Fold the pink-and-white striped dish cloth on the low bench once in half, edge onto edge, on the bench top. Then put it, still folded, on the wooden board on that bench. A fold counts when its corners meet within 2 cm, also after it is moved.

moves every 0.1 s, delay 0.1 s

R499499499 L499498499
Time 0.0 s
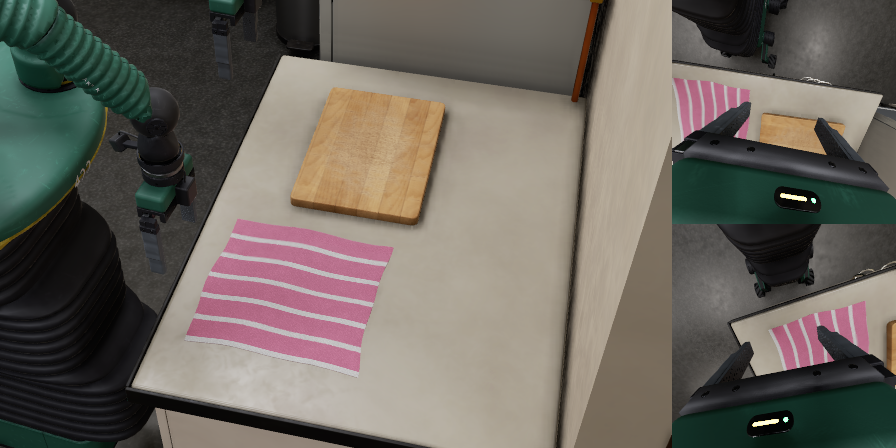C546 R434801528500600500530500595110e381677516 L455776620500600500530500595110e387669609

B502504501
B507515505
L500500501 B514529510
B520541513
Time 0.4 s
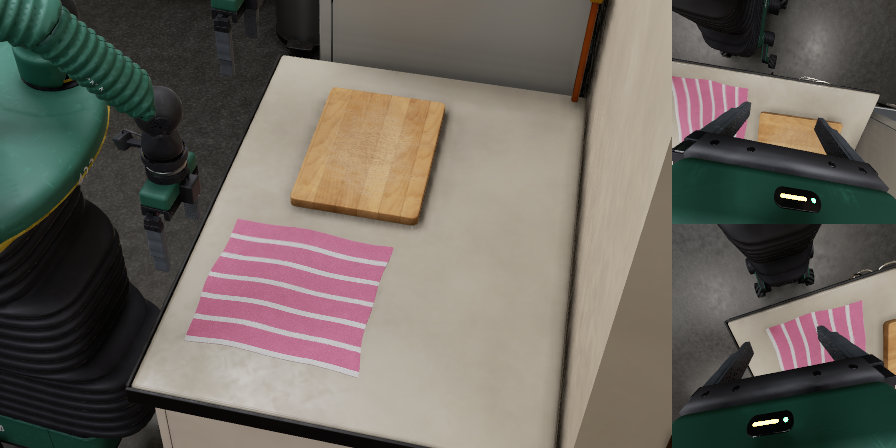C546 R437801530501600501529499596110e383677518 L456774622500600501529499596110e389669611

B522547515
B522548516
B520542514
B516532511
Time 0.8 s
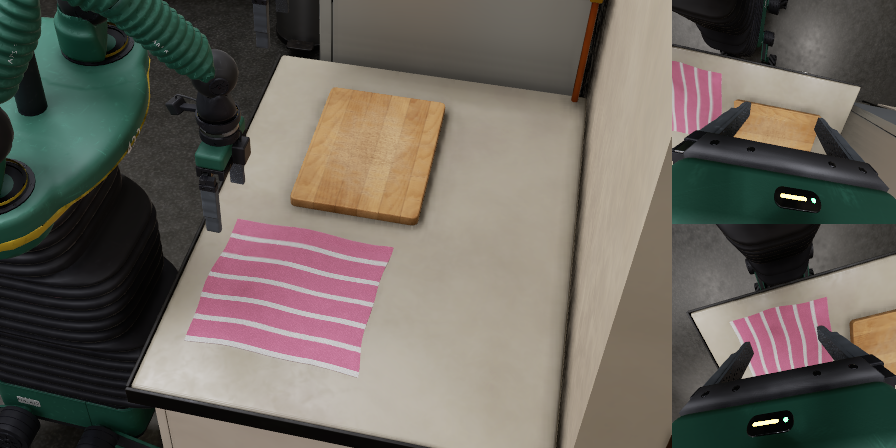C546 R453802552500600500525500597110e400677536 L469776644499600500525500597110e402669629

B510518507
R496498493
hold
hold
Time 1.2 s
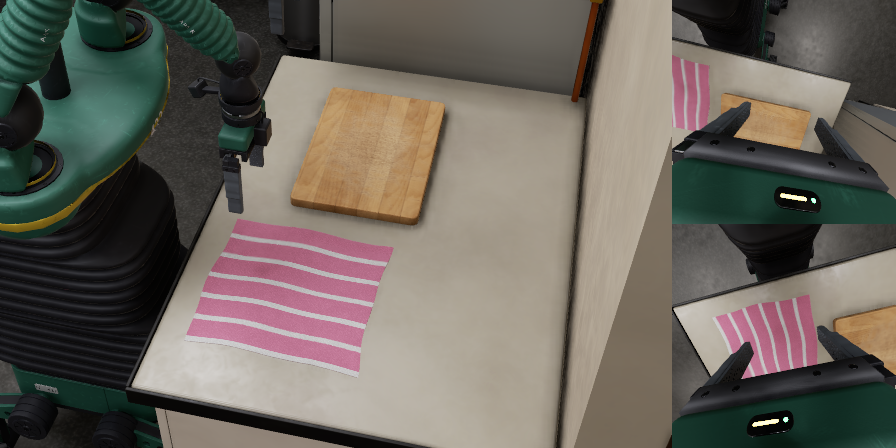C546 R461802562500600499523501597110e408677545 L475776655499600499523501597110e407669638

hold
hold
hold
hold
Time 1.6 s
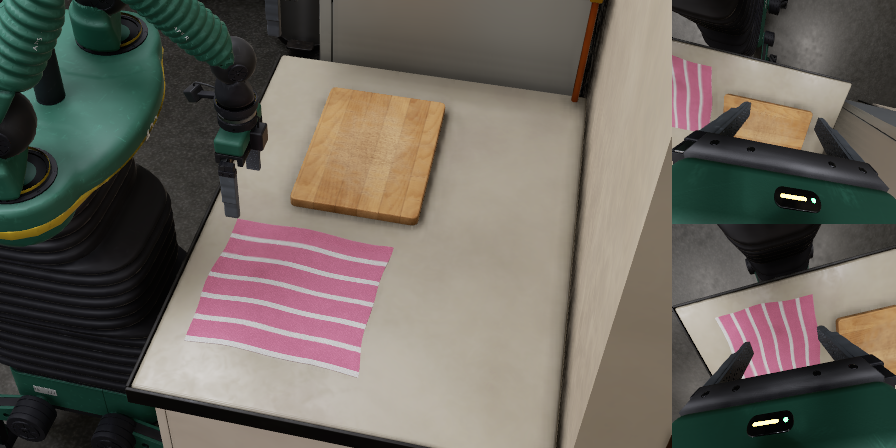C546 R460801560500600500523500597110e408677544 L474775653500600500523500597110e407669637

hold
hold
hold
R505502491500494500494 L505505486500506500494
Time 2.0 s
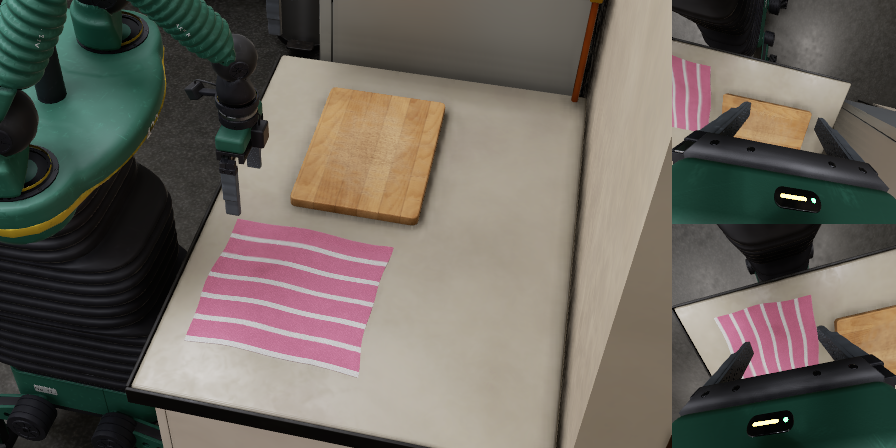C546 R460801561500600500523500597110e408677545 L474776654500600500523500597110e407669638

R512505483500488500485 L512512474500512500485
R518508477500484500500 L518517465500516500500
R521510474500482500492 L521519460500518500492
R521510473500481500500 L521520458500519499500
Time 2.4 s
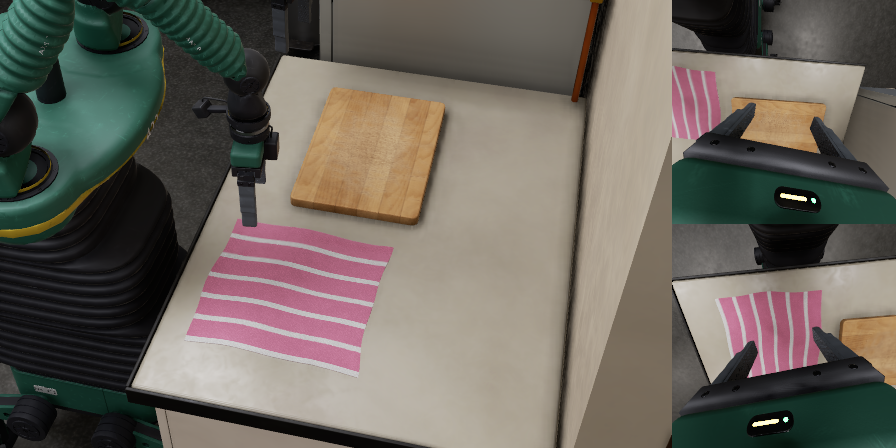C546 R465804555500600500508500600095e412679542 L479780645499600500537500593095e413670637

R520509474500481499491 L520520458500519499491
R520509474500481499500 L520520458500520499500
R520510473500481499491 L520521458499520499491
R521511473500481499500 L520521459499519499500
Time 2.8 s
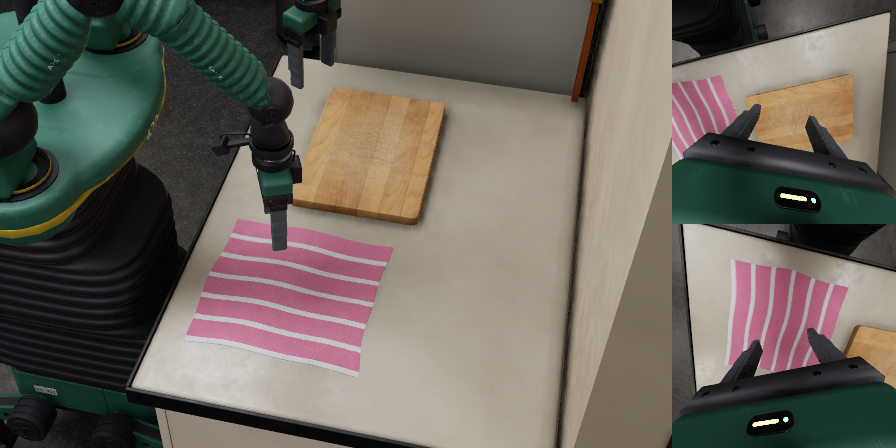C546 R475809543500600500476500597071e420684535 L489791625499600501565500576072e426675634

R521511474500481499492 L520521459500519499492
R520510474500481500500 L520522459500520499500
R520511474500481500491 L520522459500520500491
R520511474500481499500 L521522460499519500500
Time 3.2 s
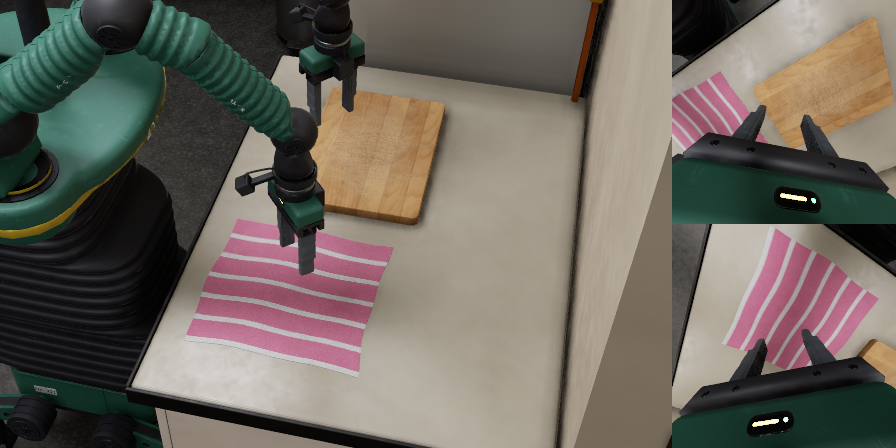C546 R484814531499600500450499586054e427691527 L498801607499600501584500554055e439682628

R520512474500481499491 L521522460499519499491
R520512474500481499500 L520523460499519499500
R520513475500481499492 L520524460500520499491
R520513475500481499500 L520524461500520499500
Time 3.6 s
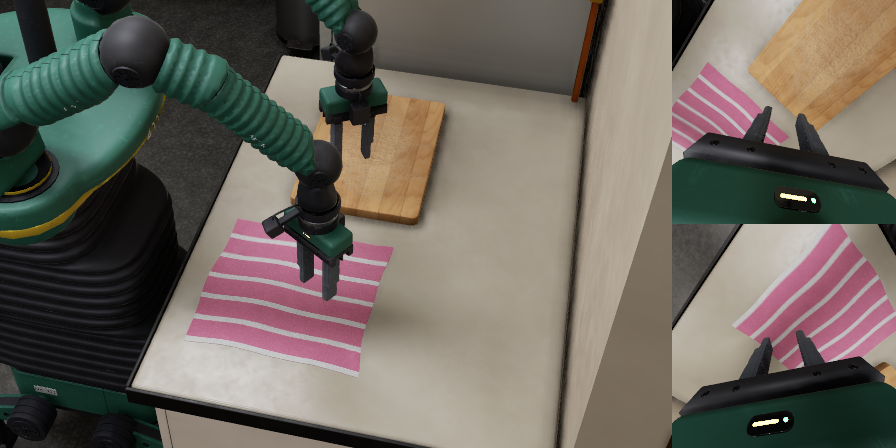C546 R493820520500600501427499569036e433700519 L507812590499600500596501528037e451694621

R519514475500481499497 L520525462499519499500
R519515476499481499500 L520526462499519499500
R519516477499481499500 L520526463500519498500
R518517478500482499500 L519526466500519498500
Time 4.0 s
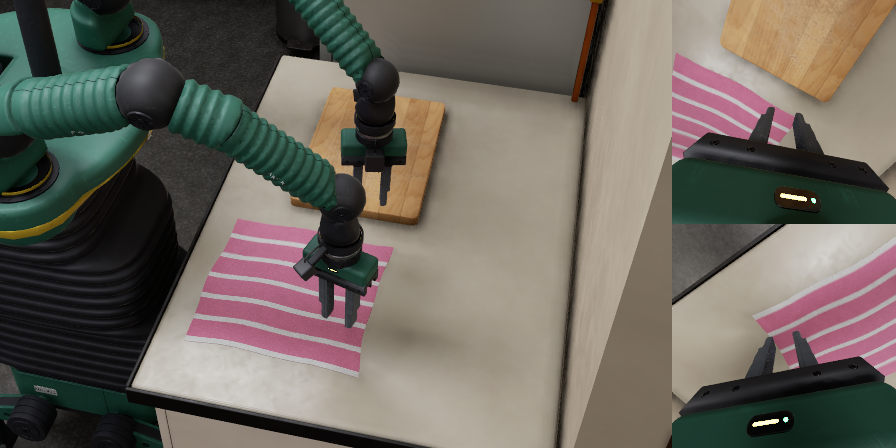C546 R502827509500600500411500545032e437712512 L516823573499600501600501500034e461711612

R516518480500483499500 L517526469499517499500
R513517484500488500500 L514525474499512499500
R509514488499493500500 L510521481499507499500
R504508494499497499500 L506511491499503499500
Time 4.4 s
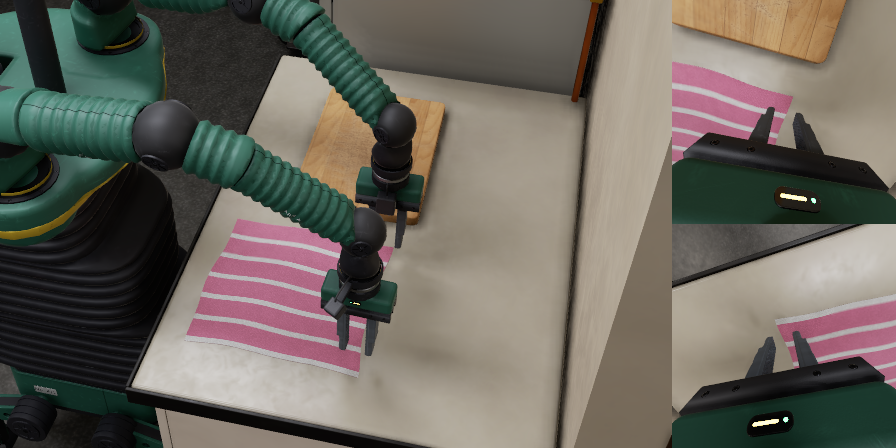C546 R509835501499600501403499525032e441726508 L523835560499600501598501478034e465731603

R501501499
L499498502500500499500
hold
hold
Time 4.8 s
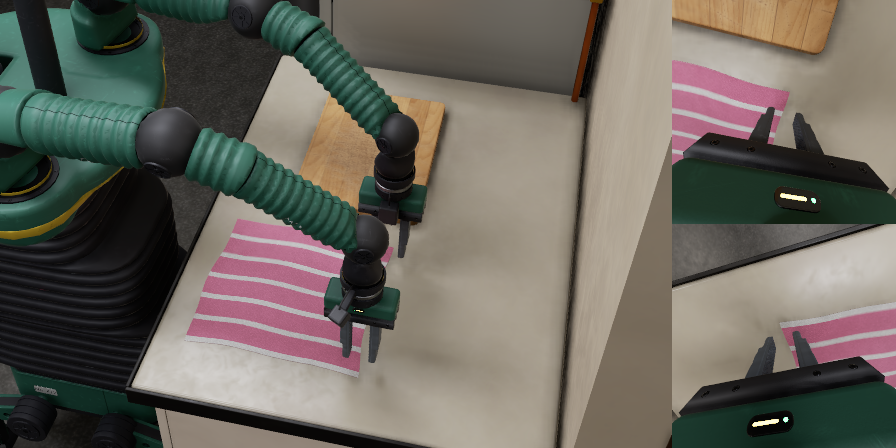C546 R510837500500600500403500524032e442729507 L523837558500600500597500476034e465737601

L500498501
R499497502
R499496503
hold
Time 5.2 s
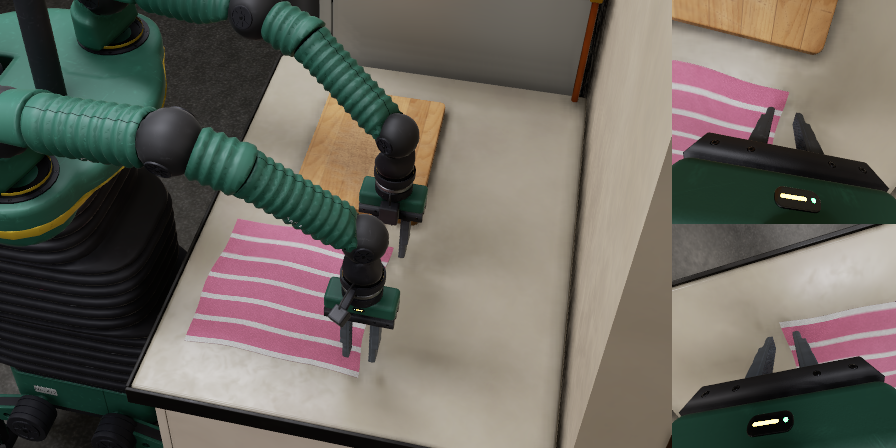C546 R510837500500600500403500524032e442728507 L524837558500600500597500477034e465737601

hold
hold
R496506503500499500500 L496506504
R494513506 L493513507500499500500
R495515506500499500500 L494514506
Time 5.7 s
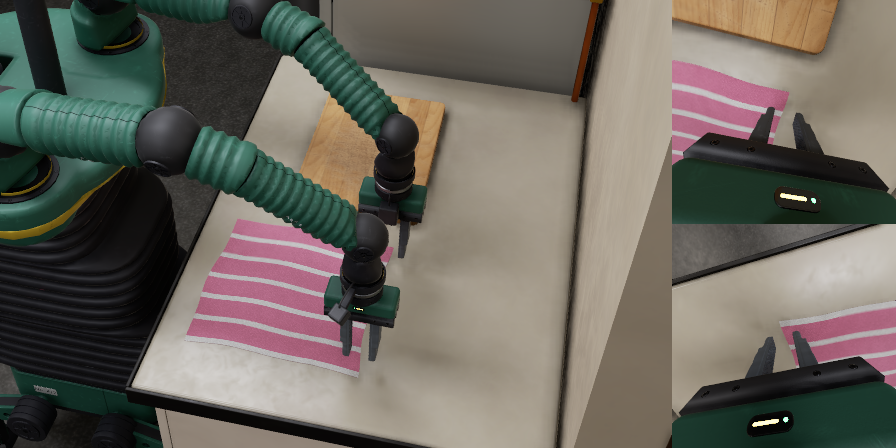C546 R509837501500600500403500523032e442728508 L523838559500600500597500477034e465737601

R496513504 L497512504
R498511502 L498510503
R498508501500500500494 L498507502500500500492
R496503502 L496503501
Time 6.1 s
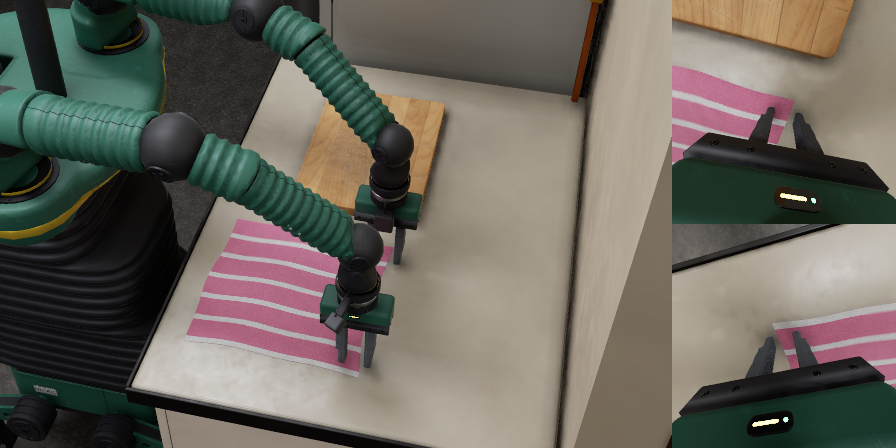C546 R508844502500600500403500522032e443732508 L522844561500600500597500478034e465739601

R495502502500500500492 L495503502500500499491
R495502502 L494503502
R495502502500500500491 L494503502500500500491
R494502502 L494503502
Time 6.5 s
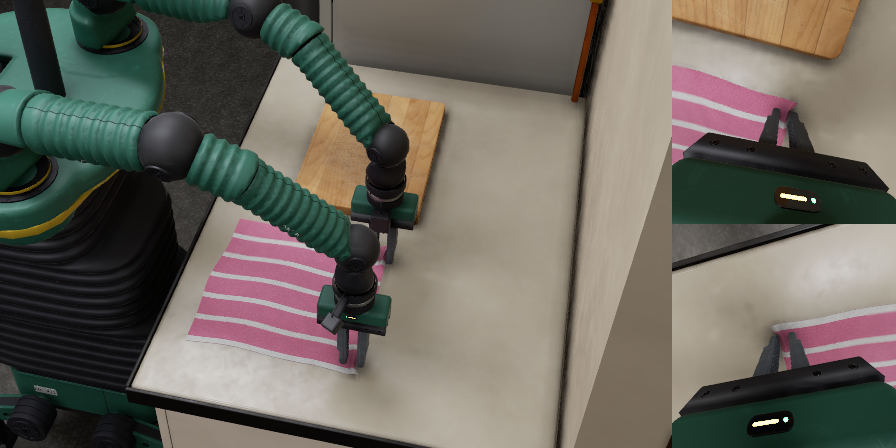C546 R507844503500600500403500522018e443731508 L521844561501600500597499478017e465738602

R495502501500500500495 L495503502500500500495
R495502501500500500500 L495503502
R495502501 L495503502
hold
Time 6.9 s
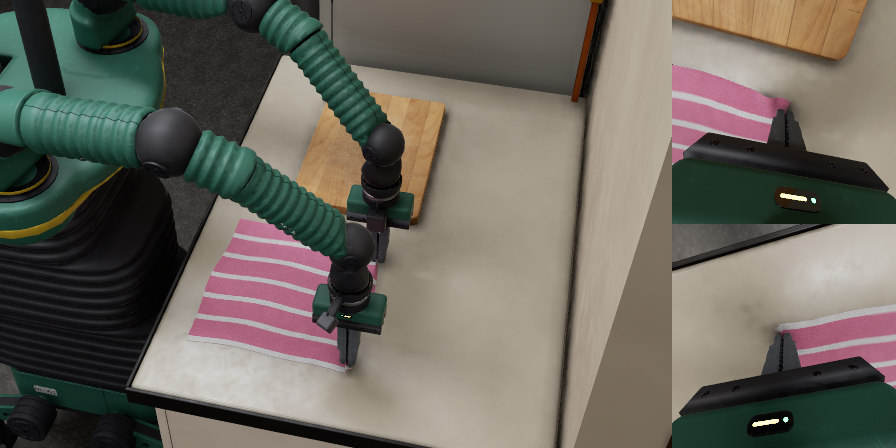C546 R505844503500600500403500522003e442729507 L519844561501600500597499478003e465735602

L497503502
hold
hold
hold
Le504507506
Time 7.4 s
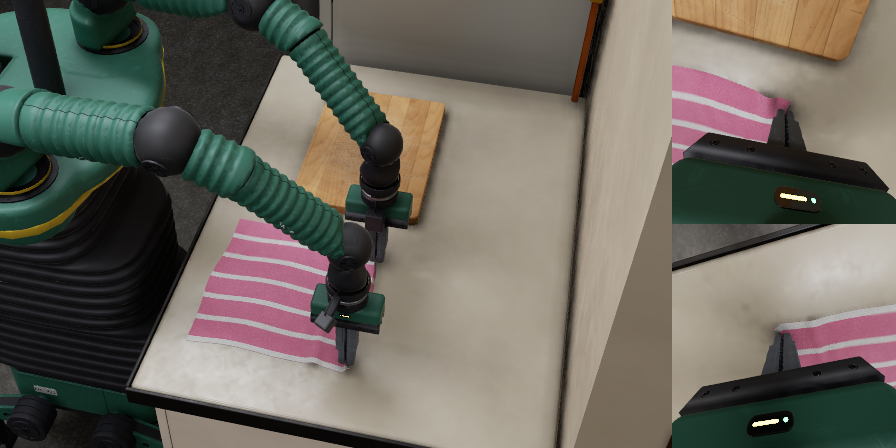C546 R504844503500600500403500522003e442728507 L518844561501600500597499478003e465735602

Le507509513
L498503502500500501500e508512513
Le506511513
Le506512514
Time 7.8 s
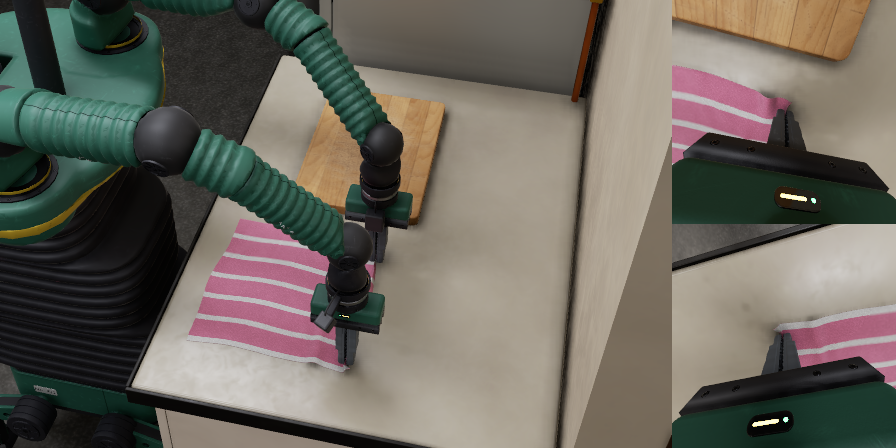C546 R504844503500600500403500522003e442728507 L518844561500600500597500478003e467737606

Le507515515
R495495501 L496495502
R491485502 L491486503
R486472503 L486473504
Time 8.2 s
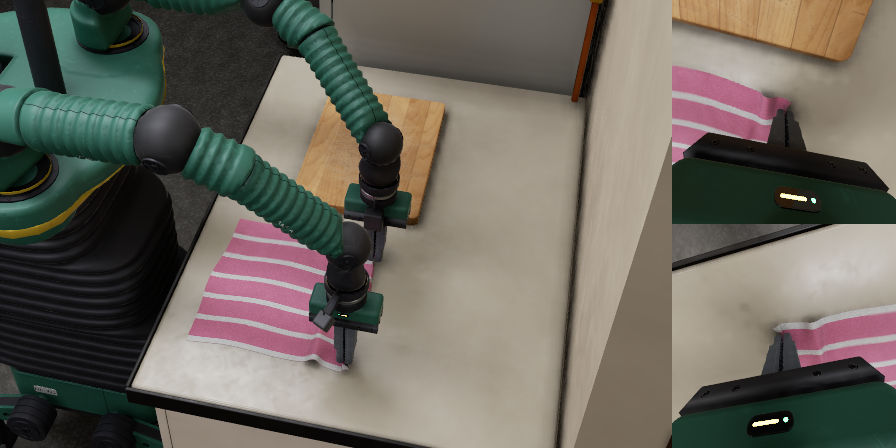C546 R503843504500600500403500522003e442727507 L517843562500600500597500477003e470739612

R480464506 L480465506
R474461507500500499500 L475461508500500499500e494461518
R469461508500500498500 L470460508500500498500
R464463510499501498500 L466462509499501498500
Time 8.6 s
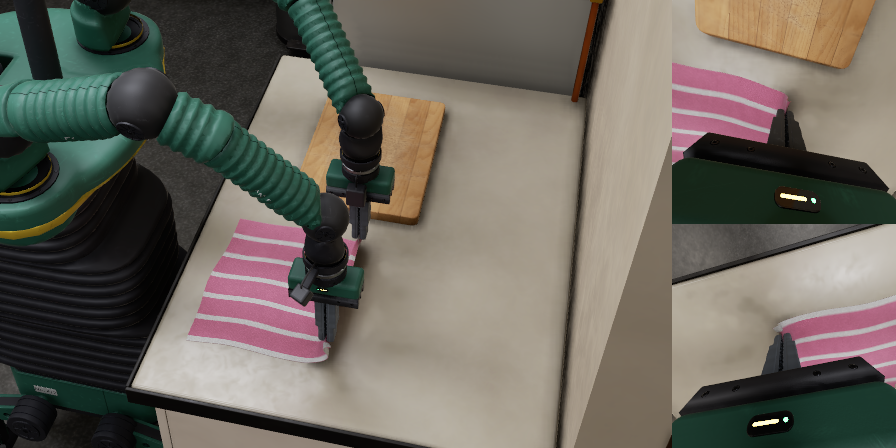C546 R495829506502600500403502522003e435712507 L509829564502600500597498478003e468724618

R461466510499501498500 L462466510499501498500
R457474511499501497500 L458474511499501497500
R454482512500501497500 L456482511500501497500
R453495512500501497500 L455495511500501497500
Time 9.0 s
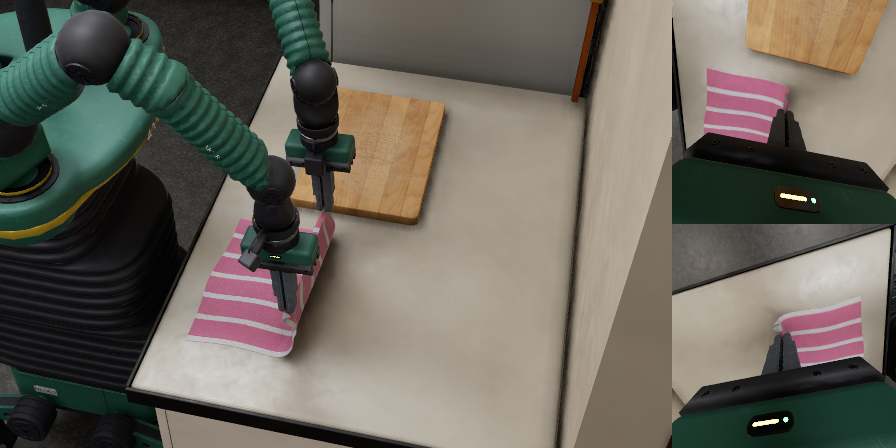C546 R480818509506600498403507523003e422693511 L495818567506600498597493476003e460704624

R454508511499501497500 L455508511499501497500
R456520510499501497500 L458520510499501497500e488489489
R459526510499501497500 L461526510499501497500
R463528510499501497500 L465528510499500497500
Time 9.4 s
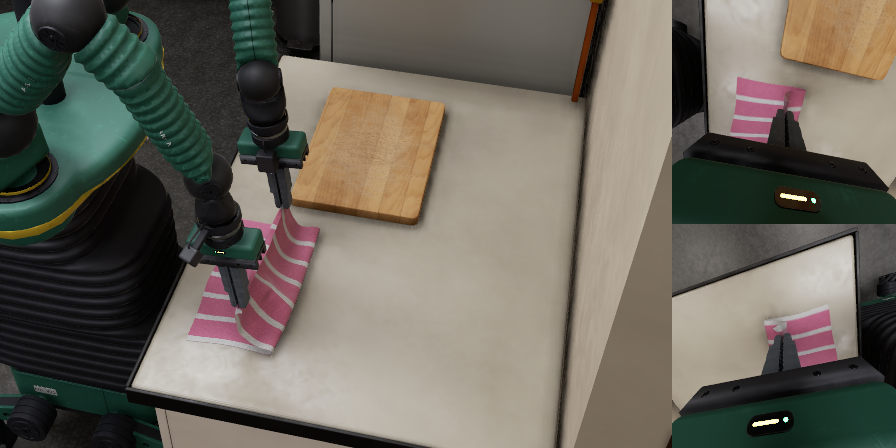C546 R461821514512599497404512525003e414684516 L476820572512599497596488475003e451694622

R467526510499500497500 L468526509499500497500
R473522508499500498500 L473522507500501497500
R479517506499501498500 L478518506e493505475
R488510503 L487511504500500499500
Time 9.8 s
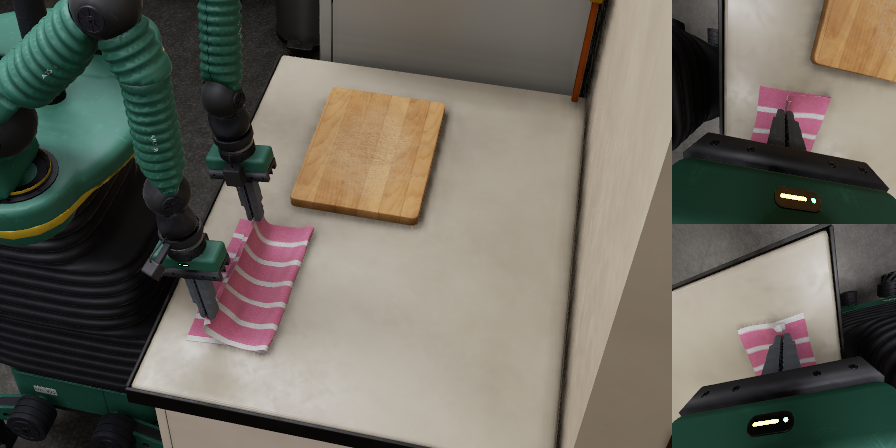C546 R446833518516599496405516525003e423688529 L462833575516599496595483474003e446693609

R496503501
L499499501
hold
hold
hold
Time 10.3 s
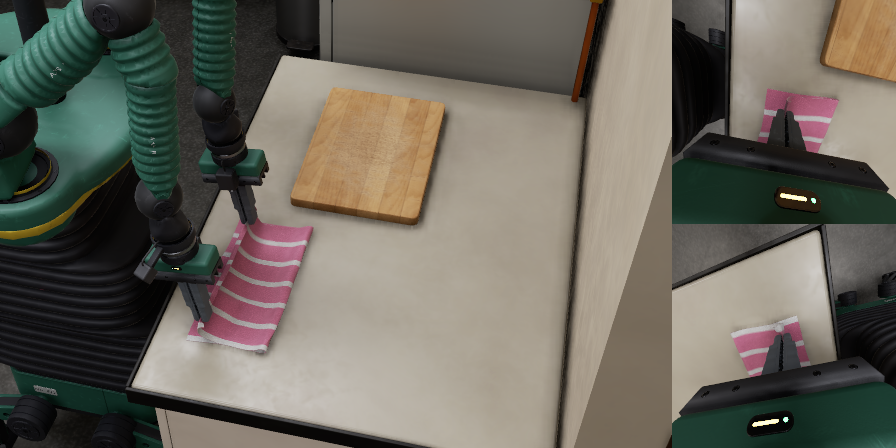C546 R444835518517599496405517526003e427691533 L460835576517599496595483474003e445694606

hold
L499498502
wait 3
R498501501500500500513 L499500501500500500514
R498503501500500500529 L499502501500500500530
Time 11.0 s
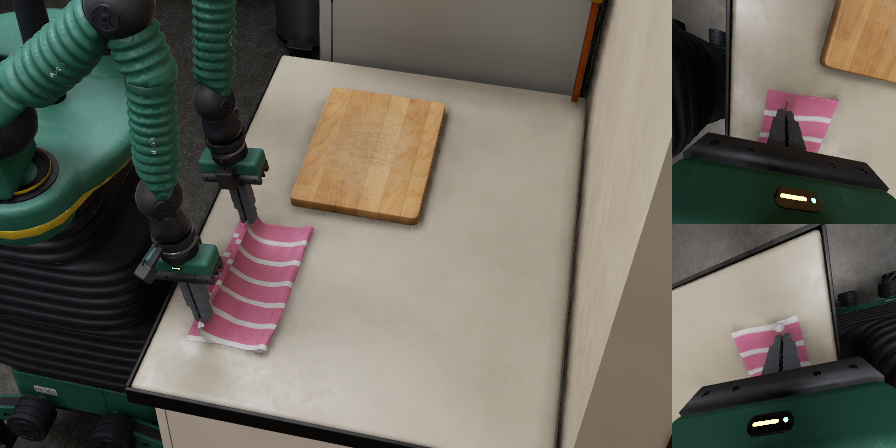C546 R444835518517599496405517526003e427691532 L459835576517599496595483474003e445694606

R498503501 L498504501
R499502501
R499495501500499501500 L499495501500500501500
R501487500500499502500 L501487501500499502500
